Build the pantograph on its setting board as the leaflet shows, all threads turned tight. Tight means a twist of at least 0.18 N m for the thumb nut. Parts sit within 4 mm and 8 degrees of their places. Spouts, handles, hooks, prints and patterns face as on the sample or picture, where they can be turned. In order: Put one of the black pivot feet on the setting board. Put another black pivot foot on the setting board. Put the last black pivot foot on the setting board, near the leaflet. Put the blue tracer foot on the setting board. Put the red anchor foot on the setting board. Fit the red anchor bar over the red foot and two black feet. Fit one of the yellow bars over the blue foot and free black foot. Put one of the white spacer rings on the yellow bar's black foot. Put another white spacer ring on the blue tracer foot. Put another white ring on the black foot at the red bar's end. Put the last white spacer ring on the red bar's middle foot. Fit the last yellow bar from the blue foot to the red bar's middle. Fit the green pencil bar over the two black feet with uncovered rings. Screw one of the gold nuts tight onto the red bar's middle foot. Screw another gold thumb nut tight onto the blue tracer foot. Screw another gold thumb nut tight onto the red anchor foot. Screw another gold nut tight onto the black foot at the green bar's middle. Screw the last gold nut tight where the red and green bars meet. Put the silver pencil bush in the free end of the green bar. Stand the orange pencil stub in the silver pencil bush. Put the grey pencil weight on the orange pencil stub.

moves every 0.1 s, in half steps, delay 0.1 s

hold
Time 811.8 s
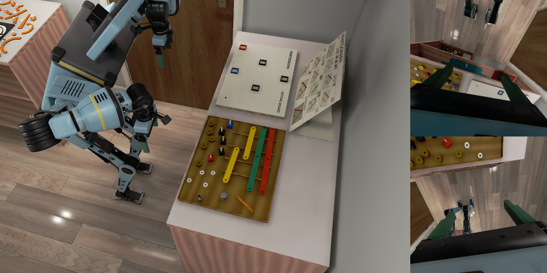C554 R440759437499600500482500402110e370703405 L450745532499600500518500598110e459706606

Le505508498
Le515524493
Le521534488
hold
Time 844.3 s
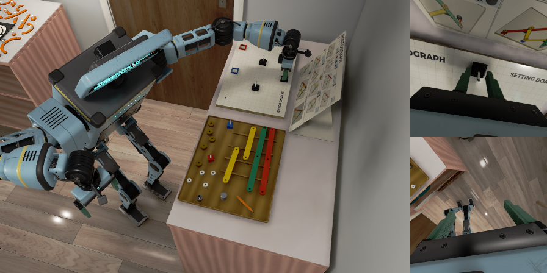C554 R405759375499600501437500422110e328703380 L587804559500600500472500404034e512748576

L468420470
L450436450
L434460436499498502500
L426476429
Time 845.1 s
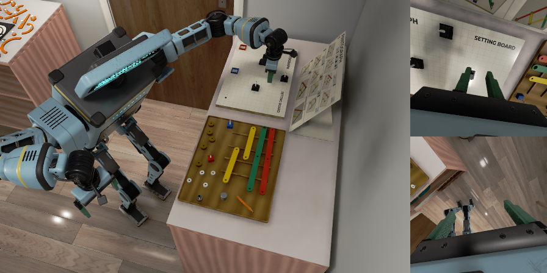C554 R405759375499600501437500422110e328703380 L562786535499600500473500404034e506745585

L421500423499498502500e505496491
L421502425e510496484
L423502426e511492481
L421504423e516492472
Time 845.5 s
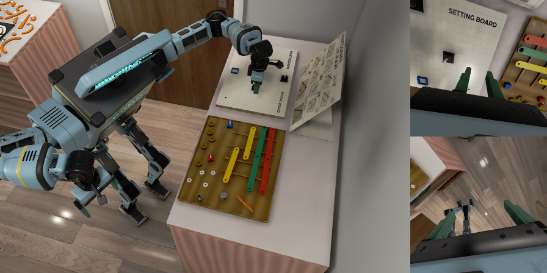C554 R405759375499600501437500422110e328703380 L545786519499600500474500403034e506744584

L421506423e519492464
L423510424499498502500e520492462
L423518426e521488452
L431534433
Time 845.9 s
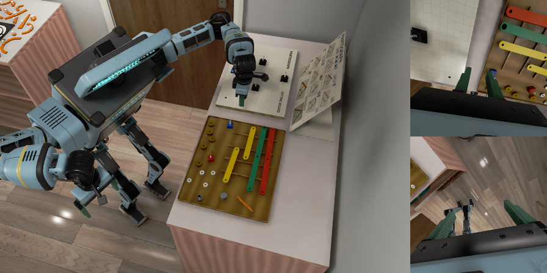C554 R405759375499600501437500422110e328702379 L528788502499600500475500403034e510742577

L440546442500498500500
L460548462
L481542483
L494528494
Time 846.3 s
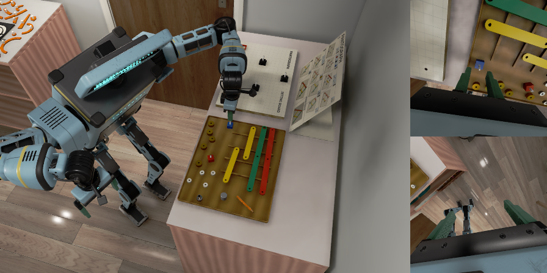C554 R405759375499600501437500422110e328703380 L517797491499600501476501403034e514742568

L498512499
L500504500
hold
hold
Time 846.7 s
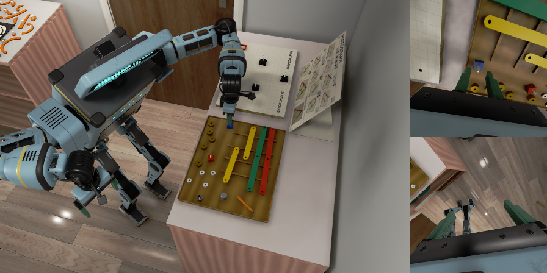C554 R405759375499600501437500422110e328703380 L517800491499600501476500403034e515743567

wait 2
L500520500
L499542502500498500500
L499550502
L500542500
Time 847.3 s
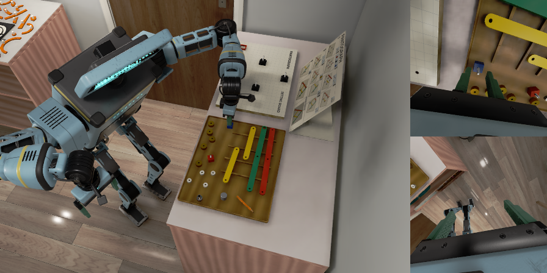C554 R405759375499600501437500422110e328703379 L517805491499600501476501403034e515745567

L500528500
L500514500
hold
L500502500
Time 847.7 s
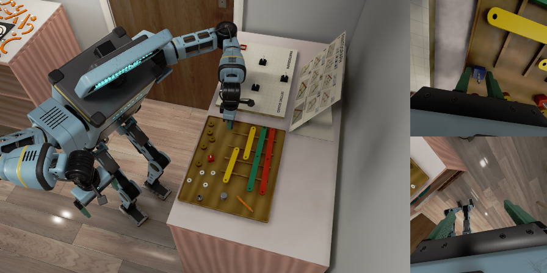C554 R405759375499600501437500422110e328703379 L517811491499600501477501403034e515748567

L500500500500500500487
L500500500
hold
hold
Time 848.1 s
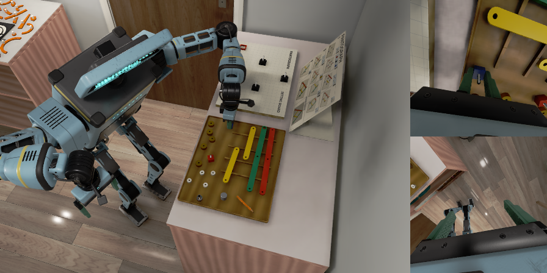C554 R405759375499600501437500422110e328703379 L517811491499600501477501403024e515748567

hold
L500500500500500500495
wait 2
L500472500500500500504e499482502
L501446509
L505442544
L510458580
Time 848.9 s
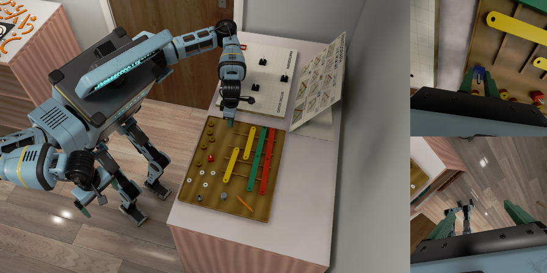C554 R405759375499600501437500422110e328703380 L517806492499600501477500403024e515745568

L513474600500502500500
L515486607
L513494607502502501500
L512498608502502501500
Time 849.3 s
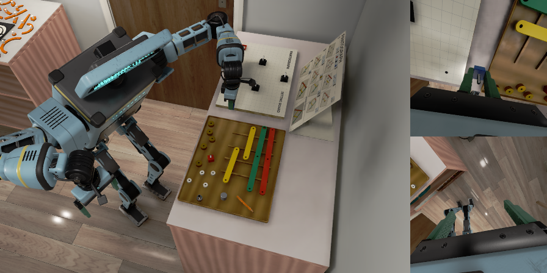C554 R405759375500600501437500422110e328703380 L519799512499600500476500403024e505747587

L513500607500502500500
L514500609500502500500
L514500609
L514502609502502501500e424524552
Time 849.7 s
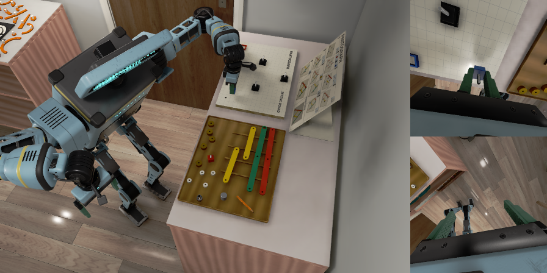C554 R405759375500600501437500422110e328703379 L522799535499600500474499403024e489751604

L515502607e430528543
L513504607500502500500
L513508607
L513512600503502499500
